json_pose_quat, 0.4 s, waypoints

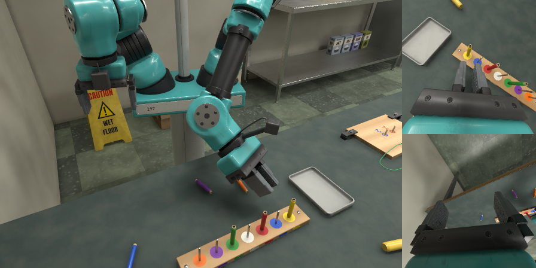R 553 -236 183, 0 0 -100, 0 100 0, 94. L 765 76 72, 56 55 -62, 69 -73 -2, 15. Camera 1130 -121 485, -80 13 -58, 17 98 -1
{"right": {"position": [0.553, -0.236, 0.183], "rotation": [0.000, 0.000, -1.000, 0.000], "gripper": 0.094}, "left": {"position": [0.765, 0.076, 0.072], "rotation": [0.170, -0.837, -0.329, -0.402], "gripper": 0.015}}

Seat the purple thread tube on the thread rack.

{"left": {"position": [0.741, 0.041, 0.078], "rotation": [0.117, -0.898, -0.327, -0.270], "gripper": 0.028}}
